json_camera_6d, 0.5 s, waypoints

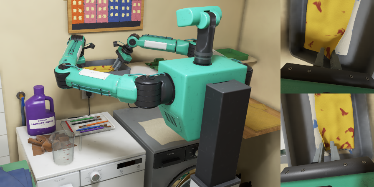R -153 -160 2058, -55 73 41, -43 -67 61, 17. L -357 -140 1974, -8 68 73, 41 69 -60, 17. Base. Camera 991, 5 -93 -38
{"right": {"position": [-0.153, -0.160, 2.058], "rotation": [-0.716, -0.154, -0.681, -0.432, -0.668, 0.605], "gripper": 0.017}, "left": {"position": [-0.357, -0.140, 1.974], "rotation": [0.907, -0.256, 0.333, 0.414, 0.686, -0.599], "gripper": 0.017}, "base": [0.000, 0.000, 0.000]}

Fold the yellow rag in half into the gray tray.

{"right": {"position": [-0.150, -0.161, 2.056], "rotation": [-0.707, -0.157, -0.689, -0.435, -0.672, 0.599], "gripper": 0.023}, "left": {"position": [-0.355, -0.143, 1.971], "rotation": [0.908, -0.256, 0.331, 0.412, 0.680, -0.606], "gripper": 0.023}, "base": [0.000, 0.001, 0.000]}
